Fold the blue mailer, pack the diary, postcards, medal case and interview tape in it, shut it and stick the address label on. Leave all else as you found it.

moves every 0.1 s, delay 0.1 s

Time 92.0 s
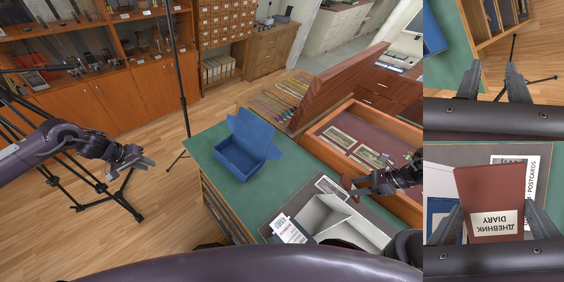C550 R643655323453588512566525571074e628554265 L439634330546587517415549481030e374565252

R448471526498500495500
R447469523499500494500
R446467520500500494500
R446467517500500494500
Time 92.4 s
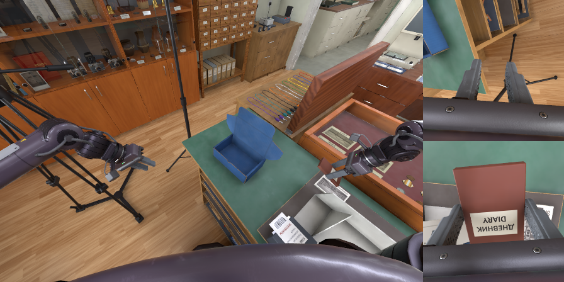C550 R623643333461591510568521570074e630551259 L439634330546587517415549481030e374565252

R445468513501500493500
R443469509502500492500
R441471504502499491500
R439475500503499491500
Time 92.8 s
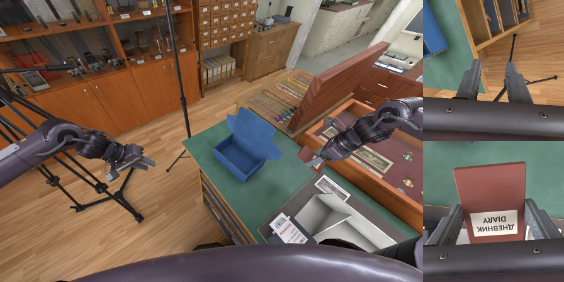C550 R598630338473595512570511570074e630549257 L440634330546587517415549481030e374565252

R437482497503499490500
R436489496503499490500e490498538 Le501501503
R437499501503499490500e482497552
R439507509502500491500e471499564
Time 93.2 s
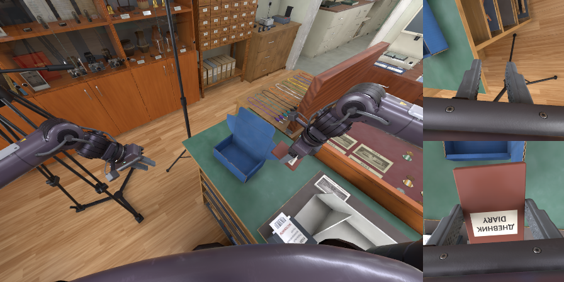C550 R567623339490598518570494572074e626548274 L440634331546587517415549481030e375565252

R443518518498500494500e461499569
R450525529496501496500e451495565 Le501499503
R458530535496502497500e446498557
R464534537495503498500
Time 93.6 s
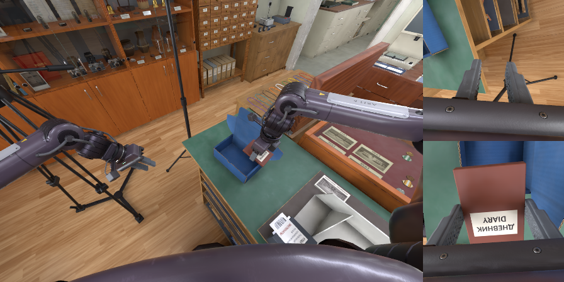C550 R547633348498599514570491571074e611548296 L440634330546587517415549481030e375564252

R470540535494503499500
R476545532493503500500
R485541522494503501500
R493532511495503501500
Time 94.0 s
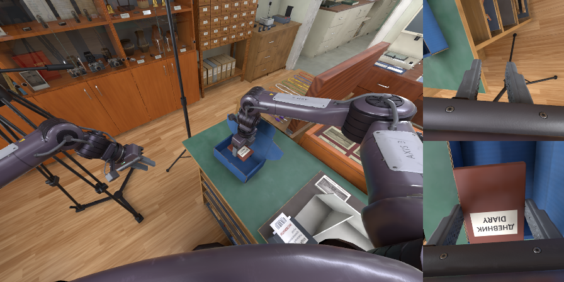C550 R534653364500600503573498568074e584556314 L440634330547587517415549481030e375564251

R500519503
hold
hold
hold
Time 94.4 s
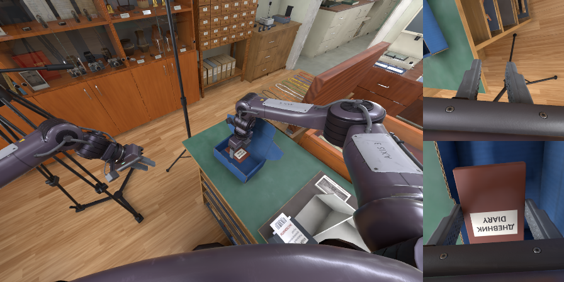C550 R533658365500600500574500567074e580559315 L440634330547587517415549481030e375564251

hold
hold
hold
R502499499
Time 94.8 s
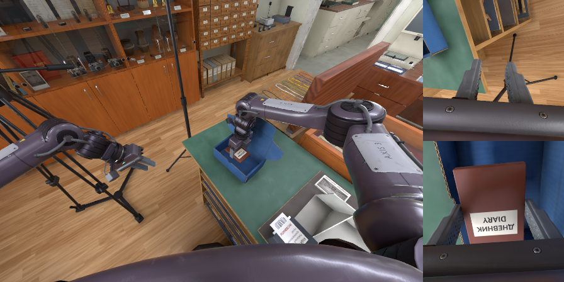C550 R533658365500600500574500567074e581559315 L440634330547587517415549481030e375564251

hold
hold
hold
R502512499
R504525500
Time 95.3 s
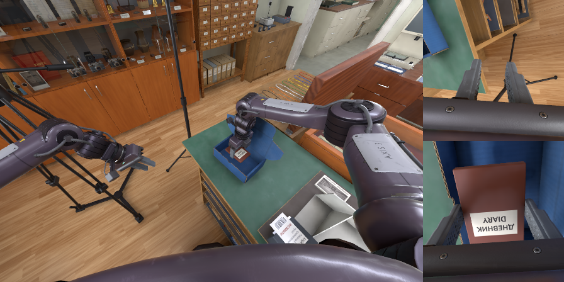C550 R534658365500600500574500567074e581559315 L440634330547587517415549481030e375564251

R505530501e487513502
R504529501
R504528500
R504527500
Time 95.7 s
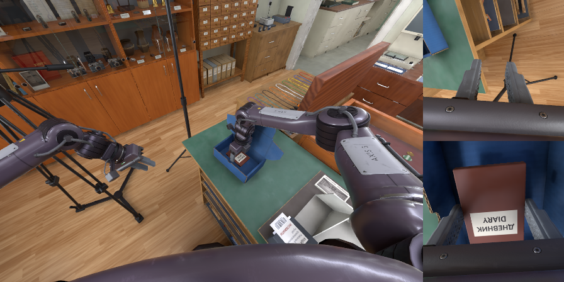C550 R535670366500600500574500567074e577564315 L440634330547587517415549481030e375564251

R503520500
R501512499
R501506499
R500503498500500500513
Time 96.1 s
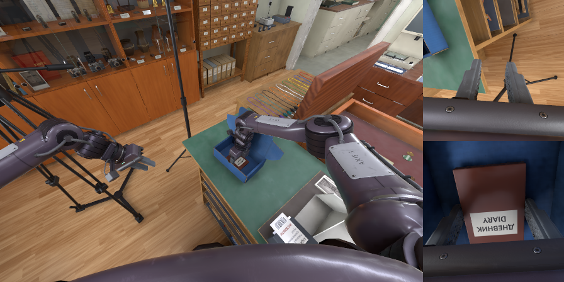C550 R536680366500600500574500567074e573570315 L440634330547587517415549481030e375564251

hold
hold
hold
hold
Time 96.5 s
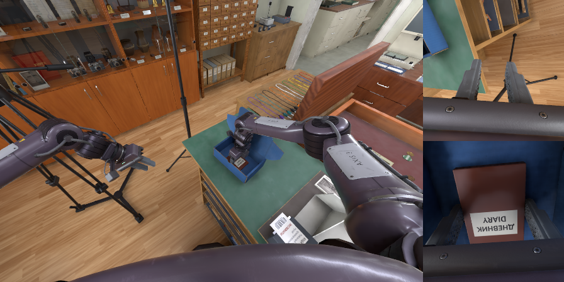C550 R536681366500600500574500567079e573571315 L440634330547587517415549481030e375564251

hold
R501496499
R501480499
R501462499
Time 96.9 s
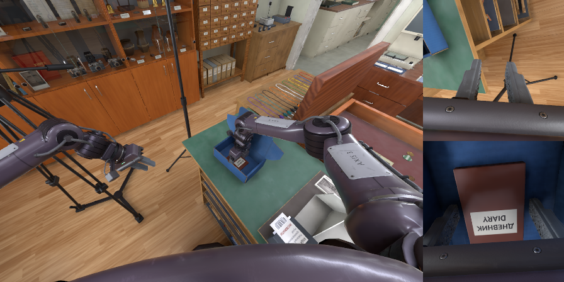C550 R536679366500600500574500567087e573570315 L440634330547587517415549481030e375564251

R501454498
R502454497e512475501
R502456491504500500500e522475496
R503459483508500501500
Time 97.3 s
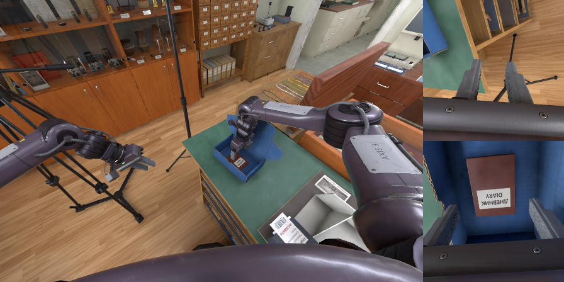C550 R536657365500600503574498567087e584557314 L440634330547587517415549481030e375564251

R507458471509500503500
R513457461509501505500
R522458458508501505500
R530459461507501505523
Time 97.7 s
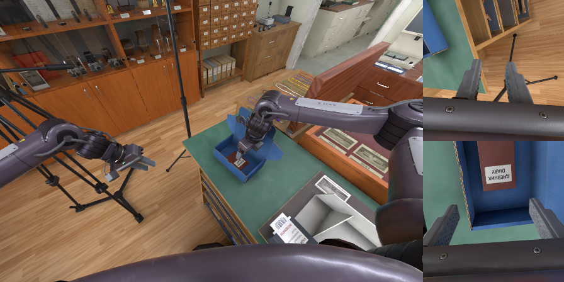C550 R541641352495599516575493566087e601552305 L440634330547587517415549481030e375564251

R537463469506501504500
R545468475505501502500
R553478481503501501500
R559490487501501501500
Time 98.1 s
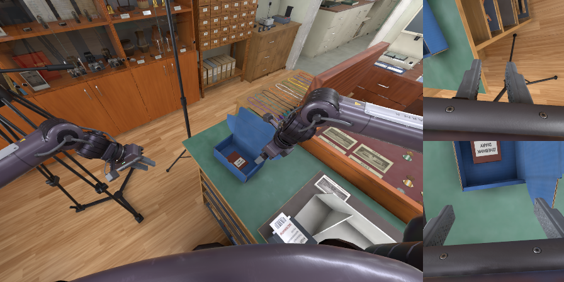C550 R558625340491596526577490563107e622548282 L440634330547587517415549481030e375564252

R561503491499501501500
R560513493498502500500
R559520494497502500500
R557524494497502500500
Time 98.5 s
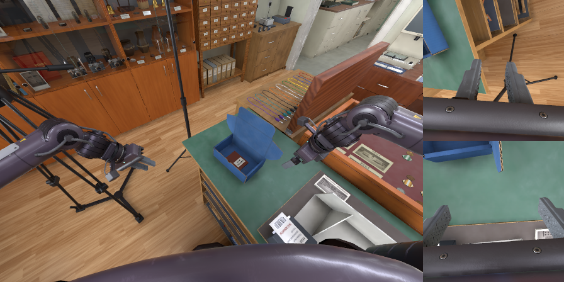C550 R585628337490597524578493562110e630549260 L440634331546587517415549481030e374564252

R556526493496502499500
R555527491495502498500
R554528490495502498500
R554529489495502498500
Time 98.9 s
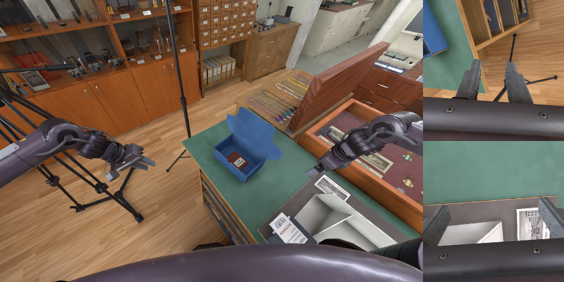C550 R613642333492598517580496560110e631549252 L440634330546587517415549481030e374564252

R553529487495502497500
R551530485494502497500
R549533484494501497500
R544534485493501496500
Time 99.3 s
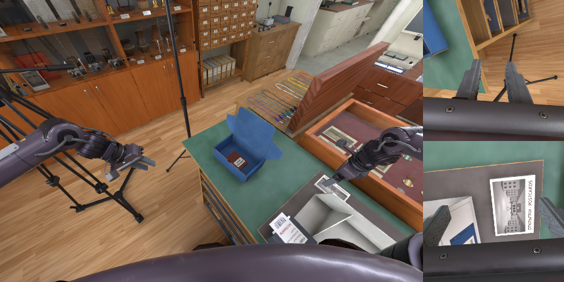C550 R634654328495600509581499558110e631550255 L439634330546587517415549481030e374564252

R530530489494501496500
R515524494496500497500e495506524
R505513497497500498500
hold
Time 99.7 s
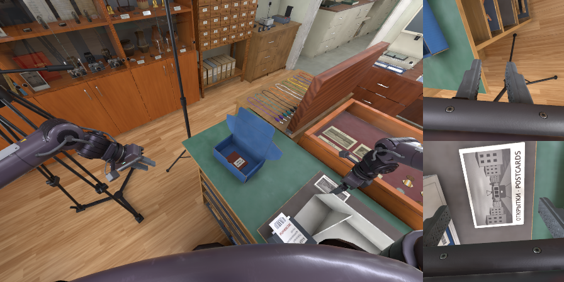C550 R646668325500600500582500558110e628554266 L439635330546587517415549481030e374565252

R499499498
hold
hold
hold
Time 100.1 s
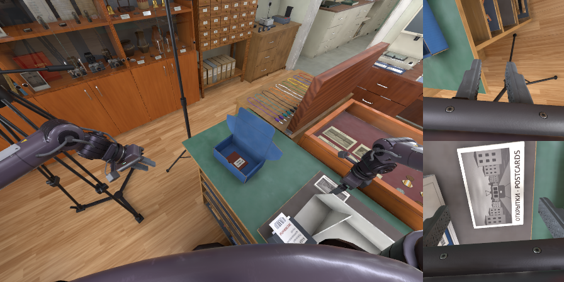C550 R646668325500600500582500558110e628554267 L439635330546587517415549481030e374565252

R498499499
hold
hold
hold
R499515501500499500500
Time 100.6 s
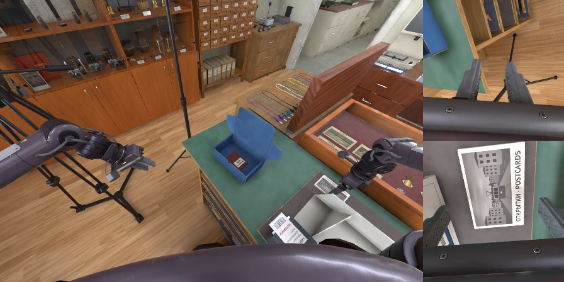C550 R646668325500600500582500558110e628554266 L439635330546587517415549481030e374565252

R499529503
R499526503500499500500
R499516501
R499508499501500500500
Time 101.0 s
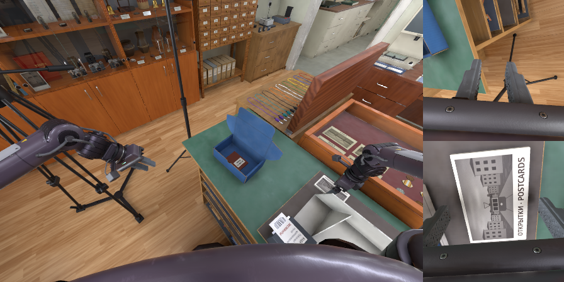C550 R646677326500600499581500559110e625558272 L439635330546587517415549481030e374565252

R499504498501500500470
R500502498
R499500499
hold
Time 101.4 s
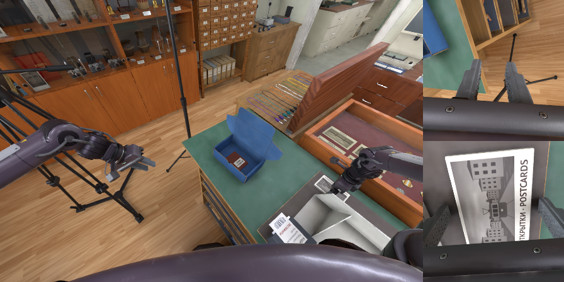C550 R646680326500600500581500559107e625560274 L439635330546587518415549481030e374565252

hold
hold
R500497499
R499493499
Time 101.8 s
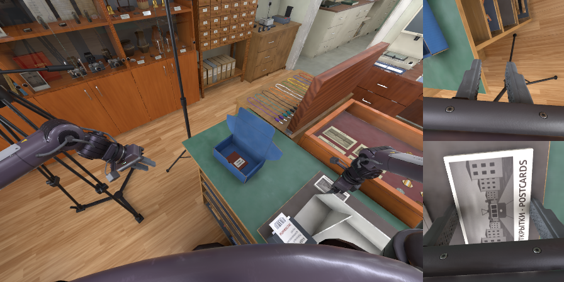C550 R646680326500600500581500559087e625559273 L439635330546587517415549481030e374565252

R499486499
R499477499
R498470499
R492464501503498501500
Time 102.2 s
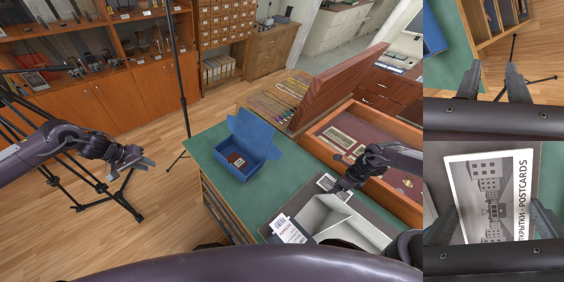C550 R645671326500600500581500559087e627555269 L439635330546587517415549481030e374565252

R484461504505496502500
R471460508507496502500
R458460512507496503500e505495477
R451461514507495503500e503499482
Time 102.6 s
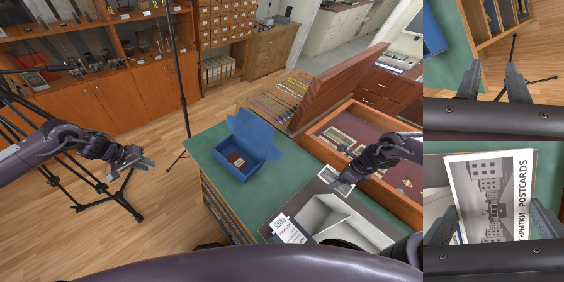C550 R636656329497600509578497563087e630551259 L439634330546587517415549481030e374565252

R449464514507495503500e502501487 Le502503502
R447466512508496504500
R446467509508496504500
R445469503507495503500
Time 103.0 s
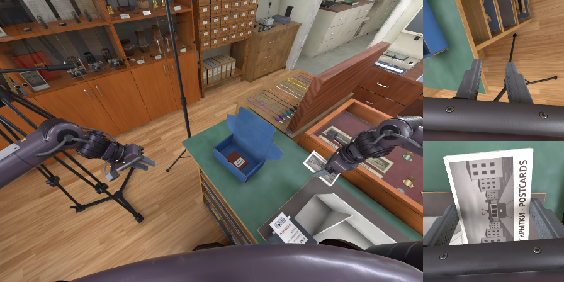C550 R613640335491598520574493567087e631550251 L440634330546587517415549481030e375565252

R444471499506495503500
R442474496506496503500
R441477495505496502500
R440482499504496501500
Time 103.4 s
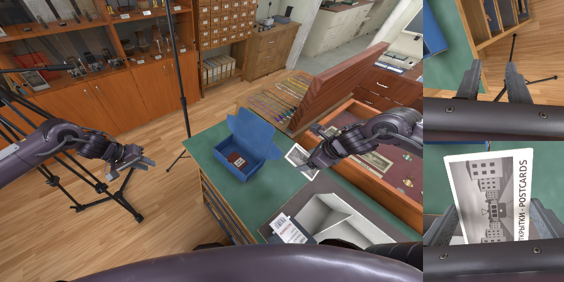C550 R588628334486595528569489571087e631550249 L440634330546587517415549481030e375565252

R440489505502497501500
R441500513499498500500
R443511520497500498500e477494573 Le501502502
R448521525495503497500
